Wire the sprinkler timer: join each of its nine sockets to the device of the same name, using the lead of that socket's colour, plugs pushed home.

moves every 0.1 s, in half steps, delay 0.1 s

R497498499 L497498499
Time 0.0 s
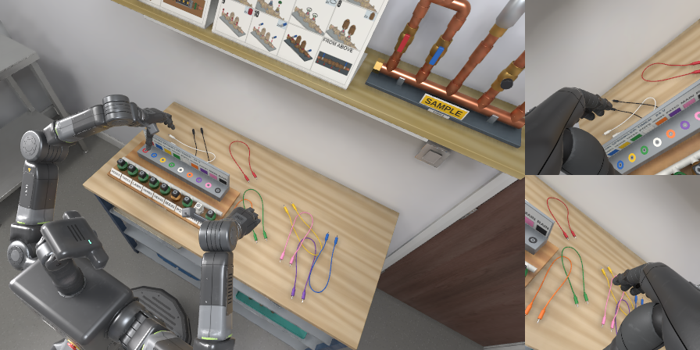C555 R500708342500600500551500586096t515488623i521606624m504606625r487607622l472604602e489688247 L432704424500600500449500414096t515512623i521394624m504394625r487393622l472396602e351696399

Lm500502500
Li498500500m500519499r500511501l500502501
Li496500500m500544485r500542494l502524507
Li495500500m502555462r502563467l506554496
Lm502541456r503551448l507561468
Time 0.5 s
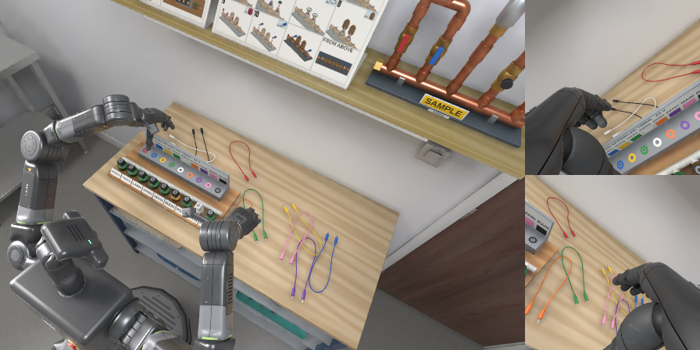C555 R500708342500600500551500586096t515488623i521606624m504606625r487607622l472604602e489688247 L432704424500600500449500414086t515512623i518395624m504427618r487422620l473411608e351696399

Li498500500m502518469l504538454
Ll502511463
Lm500501494l500500484
Lm500500495r500500495l501500494
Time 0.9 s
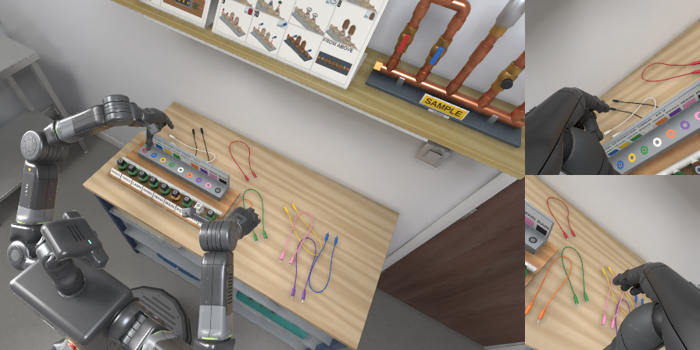C555 R500708342500600500551500586096t515488623i521606624m504606625r487607622l472604602e489688247 L432704424500600500449500414072t515512623i516395624m506456579r490460571l479461563e351696399

Rm500498500 Ll500500498
Ri498500500m500481499r500489501l500498501 Lr500499497
Ri496500500m500456485r500458494l502476507
Ri495500500m502445462r502437467l506446496
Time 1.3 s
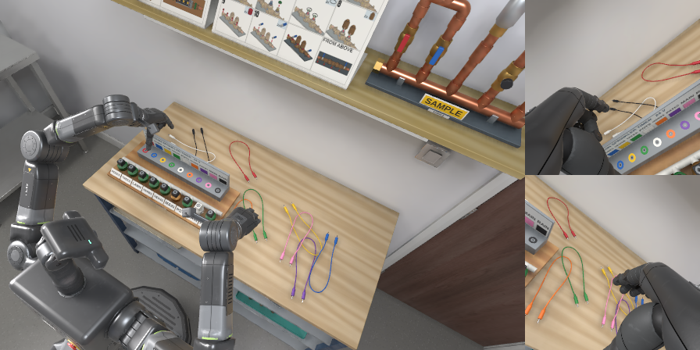C555 R500708342500600500551500586096t515488623i520606624m504594625r487600622l472602603e489688247 L432704424500600500449500414072t515512623i515395624m506456574r490460567l479461560e351696399

Rm502459456r503449447l507439468
Ri498500500m502482469r502476456l505461455
Rr501496479l501489465
Rm500499494l500501483
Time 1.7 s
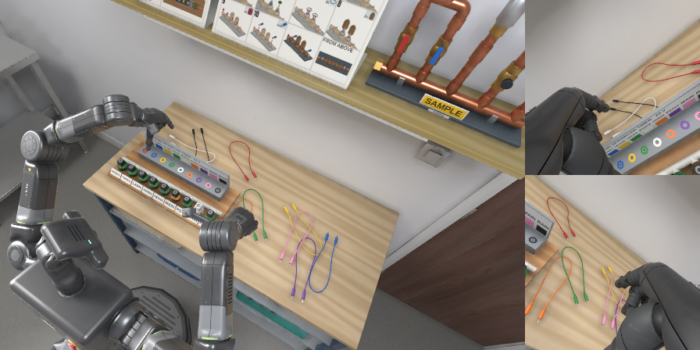C555 R500708342500600500551500586071t515488623i516604624m506544580r490539572l479538570e489688247 L432704424500600500449500414072t515512623i515395624m506456574r490460567l479461560e351696399

Rm500500495r500500498
Rr500501496l501500497
L501498496499500496500
Rr500500498 L508500491496500493500
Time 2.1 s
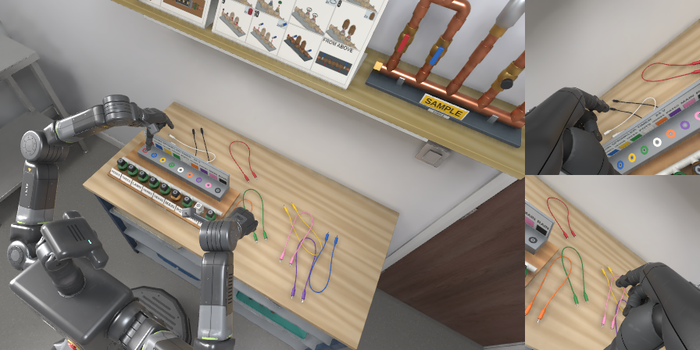C555 R500708342500600500551500586072t515488623i516605624m506544574r490540567l479539560e489688247 L432704424500600500449500414072t515512623i515395624m506456574r490460567l479461560e351696399

Rr500500499 L518504486490498489500e500500500
L527506480486496484500
L534506474480496479500e500500500
L541508465475496475500e498502501
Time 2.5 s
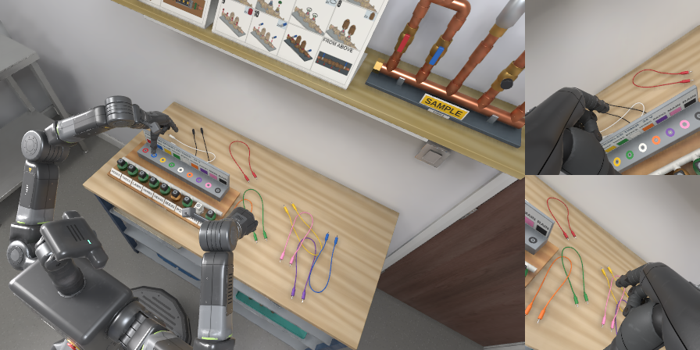C555 R500708342500600500551500586072t515488623i516605624m506544574r490540566l479539560e489688247 L437705421509599492451498413072t515512623i515395624m506456574r490460567l479461560e352696399

R496496499 L548506459469492470500e498502501
L552504453463490466500e501502502
L555500448456488464500e501506504
L557494443448486463500e501506504
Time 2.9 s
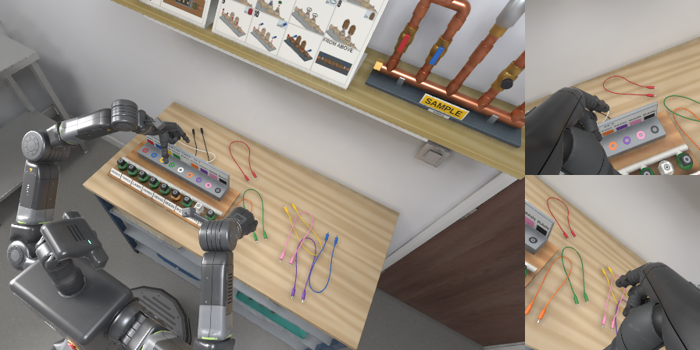C555 R500708342500600500551500586072t515488623i516605624m506544574r490540566l479539560e489688247 L449707411531591471454487412072t515512623i515394624m506456574r490460567l479461560e352696400

L558490441439482463500e503504503
L558484439429478464500e501504504
L556476439421476465500e501506504
L552468447413474467500e501506504
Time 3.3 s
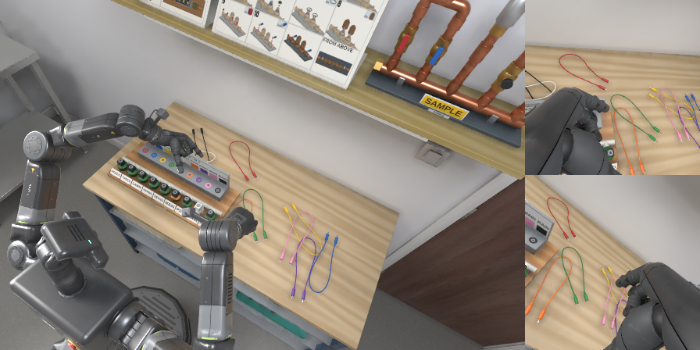C555 R500707342500600500551500586072t515488623i516605624m506544574r490540566l479539560e489688247 L463704398557559442459459419072t515512623i515394624m506456574r490460567l479461560e352697400

L549462457404470471500e502508506
L546456466397466475500e502508506
L540456481390466479500e502508506
L537456496382464482500e502508506
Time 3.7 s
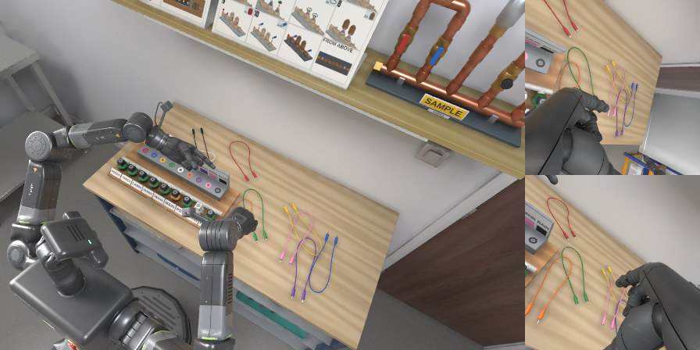C555 R500708342500600500551500586072t515488623i516605624m506544574r490540566l479539560e489688247 L474694389577501436463420453072t515512623i515394624m506456574r490460567l479461560e353699401

L533460517375464486500e502510506
L528470533370464490500e504508505
L521478550367464491500
L514480561358466492500
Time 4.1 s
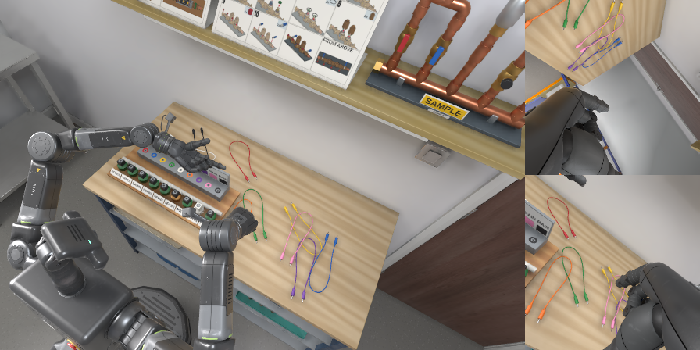C555 R500708342500600500551500586072t515488623i516605624m506544574r490540566l479539560e489688247 L482685395587454482459412524072t515512623i515394624m506456574r490460567l479461560e354700402

L504480568353470488500
L495480569350474484500
L488490567351478484500
L484504566353482483500
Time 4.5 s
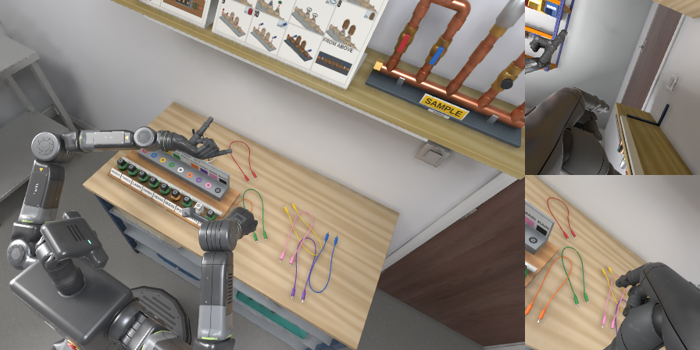C555 R500708342500600500551500586072t515488623i516605624m506544574r490540566l479539560e489688247 L483682412580465548443476578072t515512623i515394624m506456574r490460567l479461560e354703404

L483522563358484484500
L482540554359484488500
L482552542364484490500
L482560529369482493500
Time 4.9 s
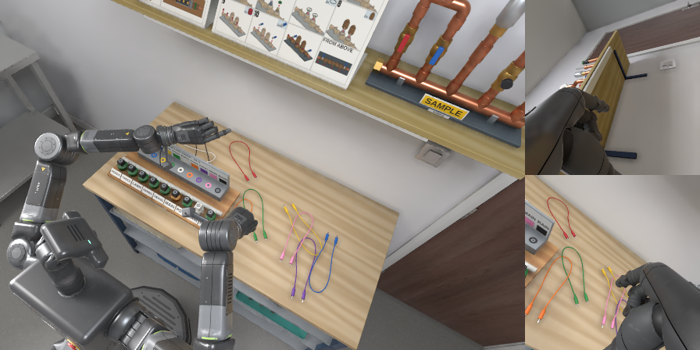C555 R500708342500600500551500586072t515488623i516605624m506544574r490540566l479539560e489688247 L480690425572522566435556552072t515512623i515394624m506456574r490460567l479461560e353708406

L482564516376482495500
L481568506383482496500
L480566498392482498500e497522509
L480562490399482502500e494516506
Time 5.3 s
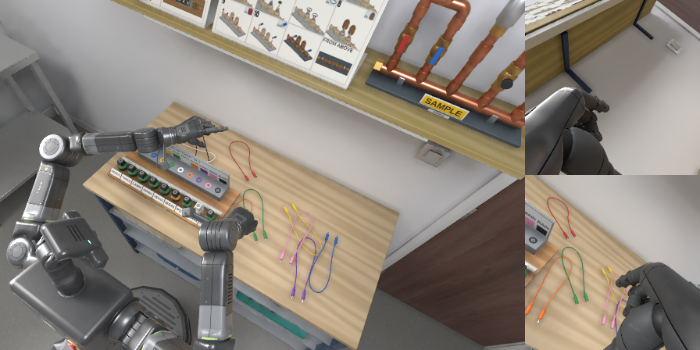C555 R500708342500600500551500586072t515488623i516605624m506544574r490540566l479539560e489688247 L477706427567566534435574483072t515512623i515394624m506456574r490460567l479461560e353713409

L479556482407482505500e499510504
L479548475418484506500e499510504
L480544473427484507500
R497500499 L479542475435486509500
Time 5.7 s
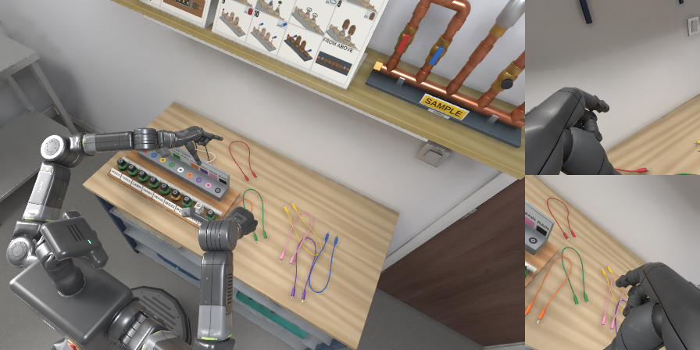C555 R500707342500600500551500586072t515488623i516605624m506544574r490540566l479539560e489688247 L473718422563578494438544435072t515512623i515394624m506456574r490460567l479461560e352716410

L480534479444486510500
L482530483453486509500
L483524487463488508500
L486516490473492507500
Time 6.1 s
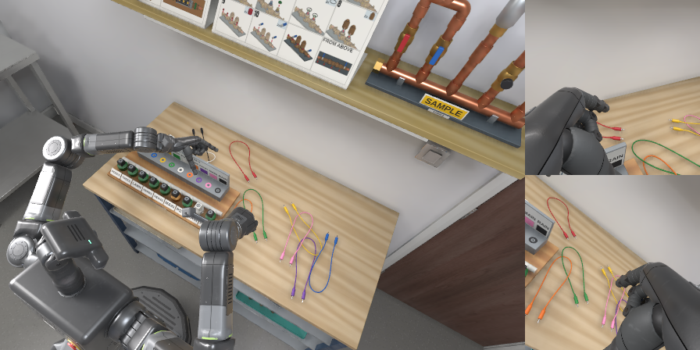C555 R500708342500600500551500586072t515488623i516605624m506544574r490540566l479539560e489688247 L470726417559575470444511418072t515512623i515394624m506456574r490460567l479461560e352719411

L490510495483494506500
L495504497491496503500
hold
hold
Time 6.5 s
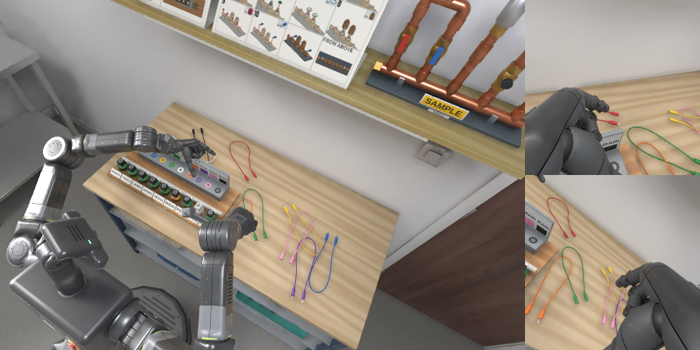C555 R500708342500600500551500586072t515488623i516605624m506544574r490540566l479539560e489688247 L468728415558573464448500415072t515512623i515394624m506456574r490460567l479461560e352720412

L496498499
hold
Re508506504
Re527520510
Re542532518
Re545536521
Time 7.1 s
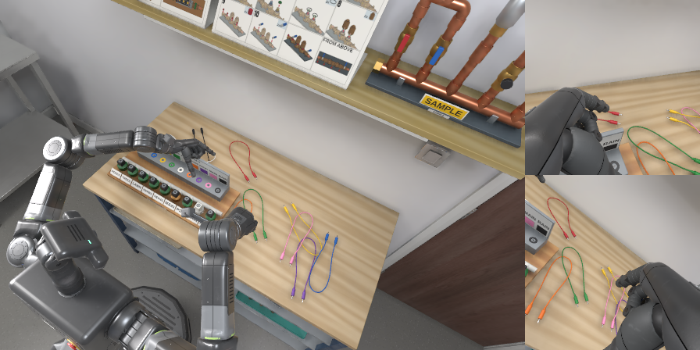C555 R500707342500600500551500586072t515488623i516605624m506544574r490540566l479539560e492690248 L468728415558573464448500415072t515512623i515394624m506456574r490460567l479461560e352720412

Re544536524 Le499494498
Re540534525
Re536532526
R496498499e535532529
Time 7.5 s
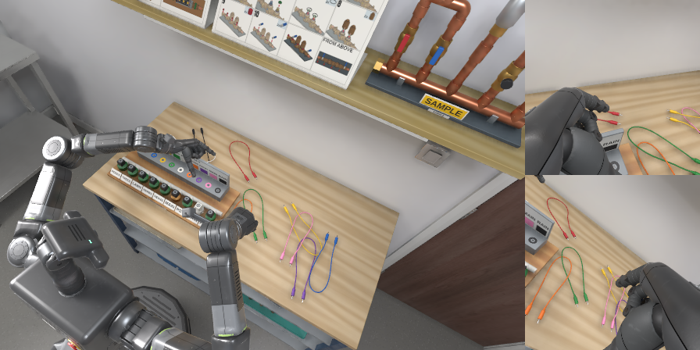C555 R500707342500600500551500586072t515488623i516605624m506544574r490540566l479539560e500697252 L468728415558573464448500415072t515512623i515394624m506456574r490460567l479461560e352719412

Re530528528
Re528528529
Re525528530
Re523528530
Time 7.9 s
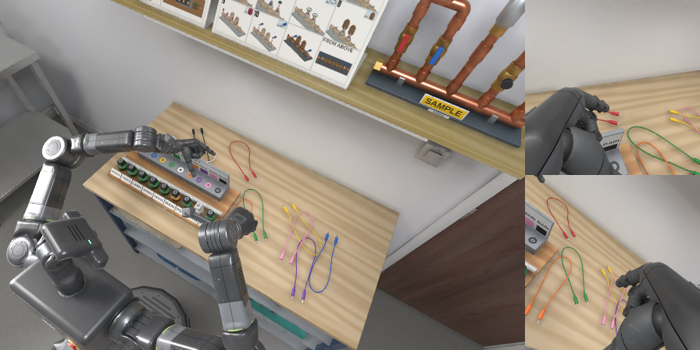C555 R500708342500600500551500586072t515488623i516605624m506544574r490540566l479539560e507703258 L468728415558573464447500415072t515512623i515394624m506456574r490460567l479461560e351719412

Re521526531
Re521526531
Re519524532
Re518524534
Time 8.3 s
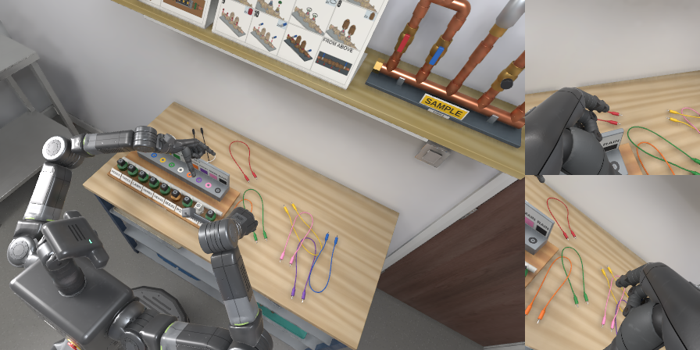C555 R500708342500600500551500586072t515488623i516605624m506544574r490540566l479539560e512709264 L468728415558573464447500415072t515512623i515394624m506456574r490460567l479461560e351719412

Re516526537
Re514526537
Re512524536
hold
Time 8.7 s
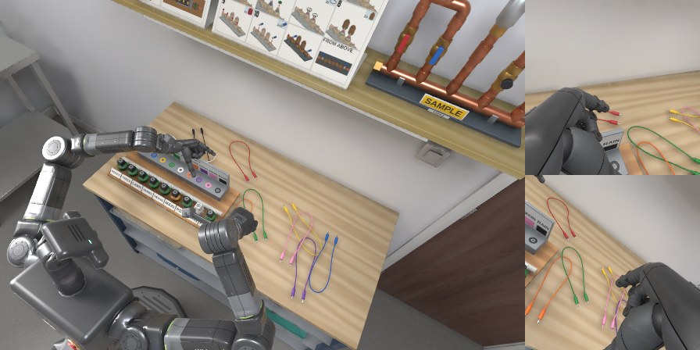C555 R500708342500600500551500586072t515488623i516605624m506544574r490540566l479539560e515714271 L468728415558573464448500415072t515512623i515394624m506456574r490460567l479461560e351719412

hold
hold
hold
hold
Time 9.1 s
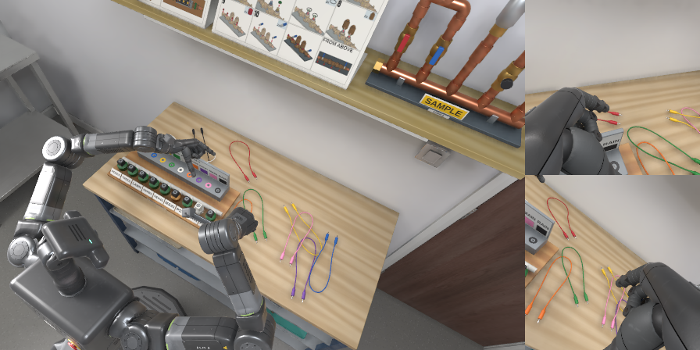C555 R500708341500600500551500586072t515488623i516605624m506544574r490540566l479539560e516715274 L468728415558573464447500415072t515512623i515394624m506456574r490460567l479461560e351719412

R498500501 L498502501
R506506504499502498500t500506501i500495501 L496524499t500494501i500505501
R514514510498504494500t500511501i500489501e500500487 L495544497500502500500t500489501i500511501
R527528518499508492500t500511501i500489501e499500479 L496536499t500489501i500511501
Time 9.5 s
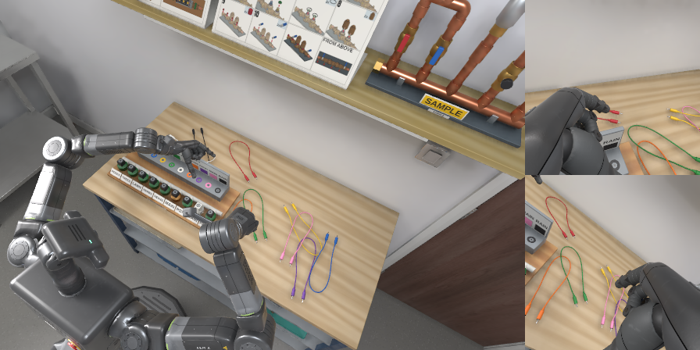C555 R501709342500600500552500586067t515491624i516602625m506544574r490540566l479539560e516716274 L468731415558573464447500415067t515509624i515398625m506456574r490460567l479461560e351720412

R538538525501512489500t500510500i500488496e498500475 Lt500490500i500512496
R552552531498514486500t500510494i500487487e499502477 Lt500490494i500513487
R560560535496516482500t500512486i501486483e500504487 Lt500488486i501514483
R561562539496518482500t501512483i501489487 Lt501488483i501511487
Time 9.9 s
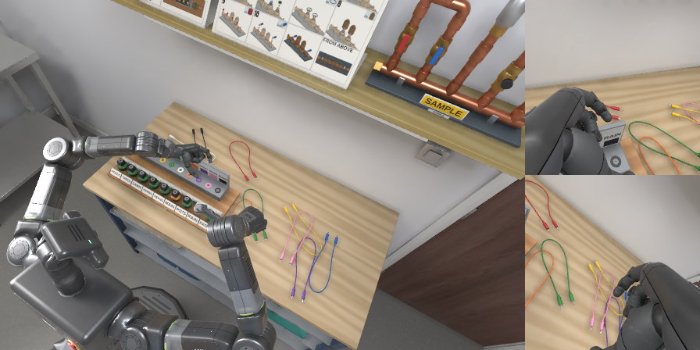C555 R511718348509600497558497581042t515506622i516583617m506544574r490540566l479539560e515715269 L468735415558573464447500415042t515494622i516417617m506456574r490460567l479461560e350722413

R562564541494518483500t501509487i501490494 Lt501491487i501510494
R562564541492518484500t501511494i501490499 Lt501489494i501510499
R562564541492518482500t501510498i501488500 Lt500490498i501512500
R561564539490518482500t501512500i500495500e506514538 Lt501488500i501505500
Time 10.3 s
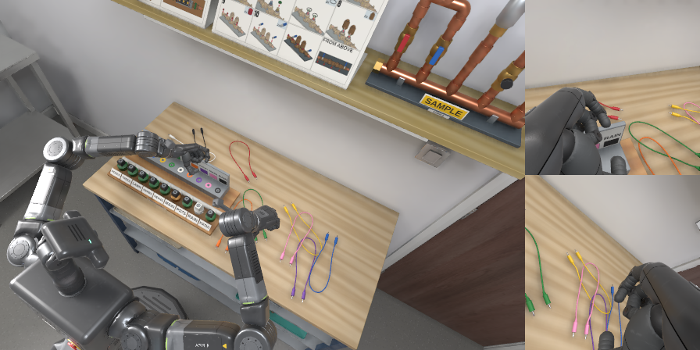C555 R525732356519598490568494573022t517520607i517570608m506544574r490540566l479539560e516717272 L468735415558573464447500415022t517480607i517430608m506456574r490460567l479461560e350722413

R562564541489518485500i501495500e503506541 Li501505500
R562564541489520485500i500498500e499498547 Li500502500
R562560541489520485500t500498499i501497499e495494556 Lt500502499i500503499r500500499
R561564539485520486500t500507496i502487494m500500498r500501498l500500498e494500565 Lt500493496i502513494m500500498r500500497l500499498
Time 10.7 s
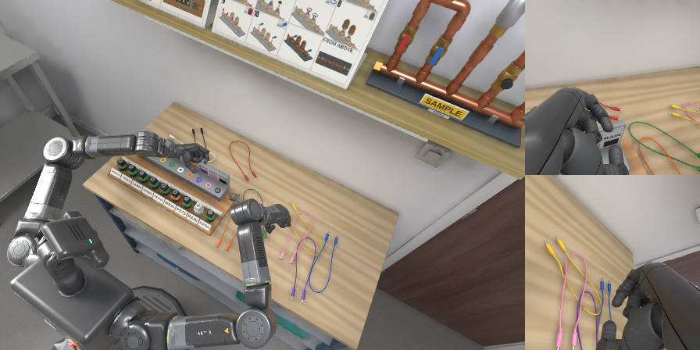C555 R539746364528594479577492564009t518530607i518564608m506544574r490540566l479539560e517718280 L468735415558573464447500415009t518470607i518436608m506456574r490460567l479461560e350722413

R564564540484518489500t500501500i500499500m500500501r500501500l500500499e488492571 Lt500499500i500501500m500500501r500500499l501500500
R564564540484520489500t500505498i500496498m500500499r500500499 Lt501495498i501504498m500500499l500500499
R562560541484520489500t500498502i499507503m500500501r500500501l500500501 Lt500502502i499493503m500500501r500500501l500500501
R554556537484518490500
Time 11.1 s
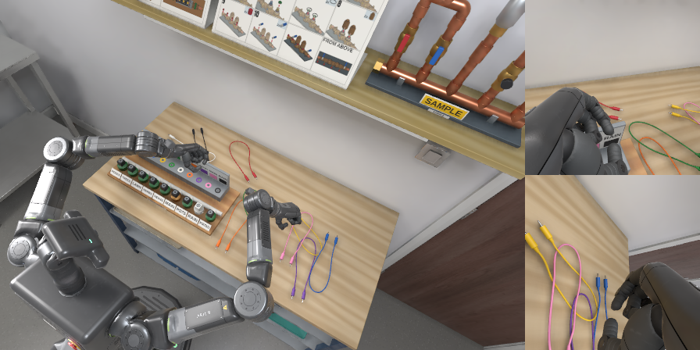C555 R553759372531588463584493553003t517533605i519558606m506544574r490540565l479539559e515717294 L468735415558573464447500415003t518467605i519442606m506456574r490460565l479461559e350722413

R546548531487514494500
R532532521491510497500
R519518513495508497500
R506506506
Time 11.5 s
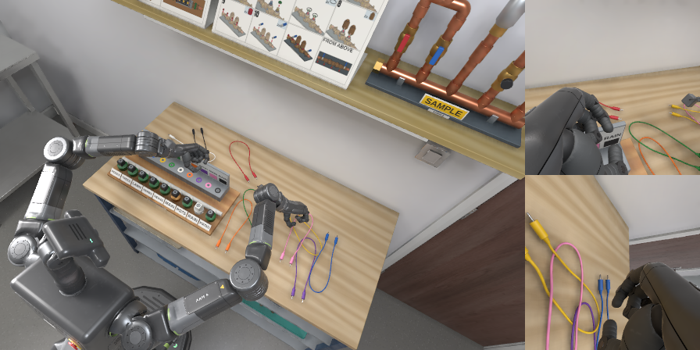C555 R563769377529583452589494545007t517531607i518563608m506543574r490540566l479539560e511721310 L468735415558573464447500415007t518469607i518437608m506457574r490460566l478461560e350722413

hold
hold
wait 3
R497494499 L496496499
hold
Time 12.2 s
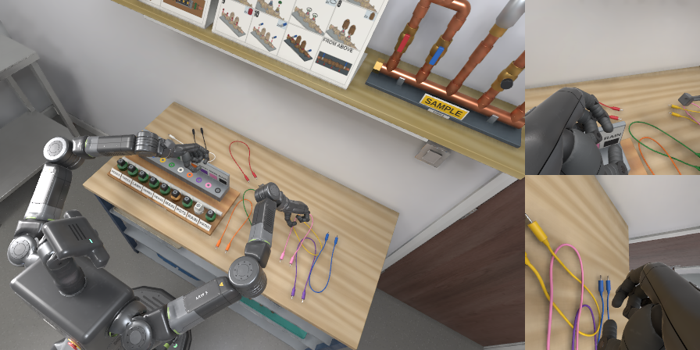C555 R563769378530583452589494544007t517531607i518563608m506543574r490540566l479539560e510722312 L468735415558573464447500415007t518469607i518437608m506457574r490460566l478461560e350722413

hold
hold
B500501500
B499508496
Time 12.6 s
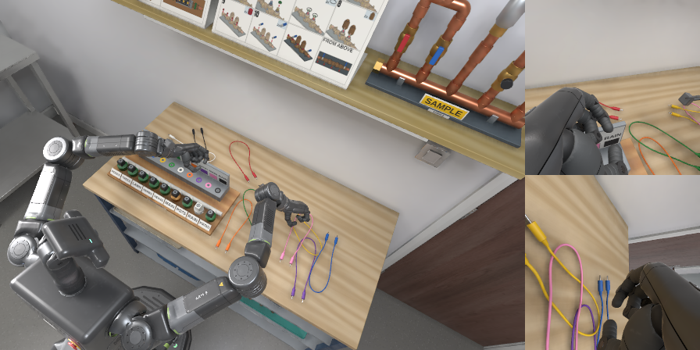C555 R563769378530583452589494544007t517531607i518563608m506543574r490540566l479539560e510722312 L468734415558573464447500415007t518469607i518437608m506457574r490460566l478461560e350722413

R496496499 L496498499 B499521490
B498535483
B497547477
B497555474
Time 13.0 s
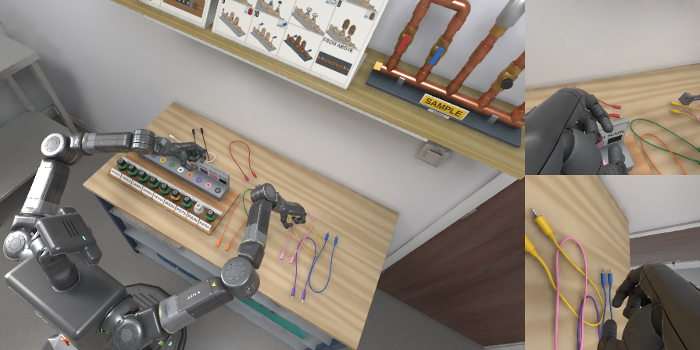C555 R557769376528583451591494541007t517531607i518563608m506543574r490540566l479539560e503722312 L463734417556573462444500417007t518469607i518437608m506457574r490460566l478461560e345722417

B497561471
B497559471
B497555473
B498545478
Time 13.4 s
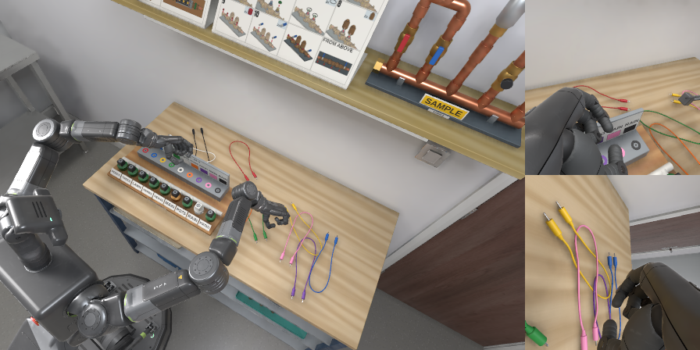C555 R540769373524583449594494533007t517531607i518563608m506543574r490540566l479539560e483722314 L450734423553573457437500422007t518469607i518437608m506457574r490460566l478461560e334722432

B498534484
B499520491
R504500492500500500500
hold
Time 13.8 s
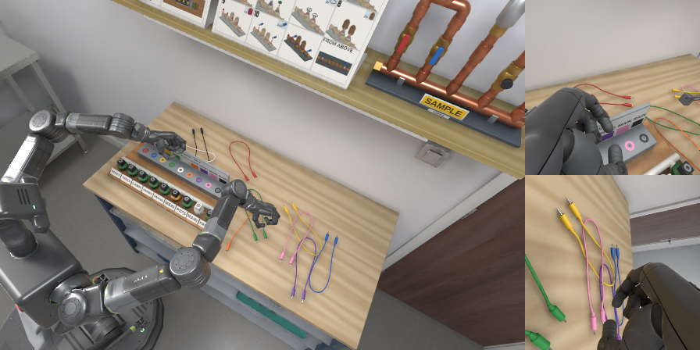C555 R532768373522582448595494529007t517531607i518563608m506543574r490540566l479539560e470722316 L443734426551573454434500425007t518469607i518437608m506457574r490460566l478461560e328722442

R503500495
hold
hold
hold
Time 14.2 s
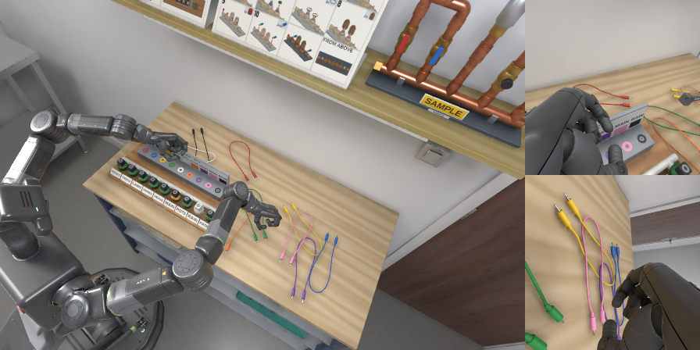C555 R533769372521583448595494529007t517531607i518563608m506543574r490540566l479539560e470722316 L445734425551573455434500425007t518469607i518437608m506457574r490460566l478461560e328722441

hold
hold
hold
hold
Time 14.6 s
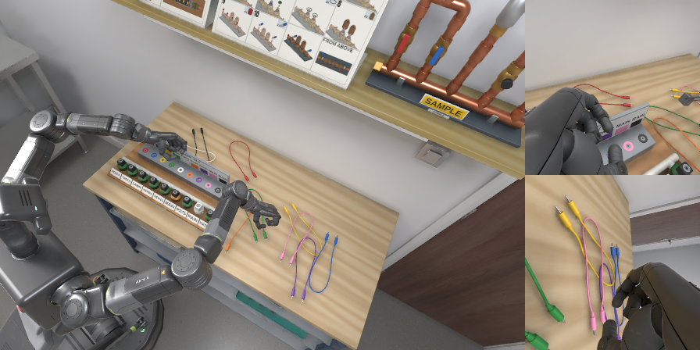C555 R533769372522582448595494529007t517531607i518563608m506543574r490540566l479539560e470722316 L445734425551573455434500425007t518469607i518437608m506457574r490460566l478461560e328722442

R497486499
R496472499
R496452499
R497436499
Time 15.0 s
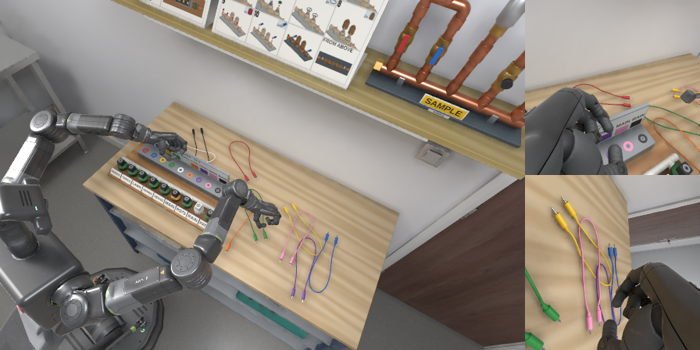C555 R533766372522582448595494529007t517531607i518563608m506543574r490540566l479539560e470721316 L445734425551573455434500425007t518469607i518437608m506457574r490460566l478461560e328722442

R497418499e490480509
R495410497e494492506
R489412487e495486497
R485418473e495476485
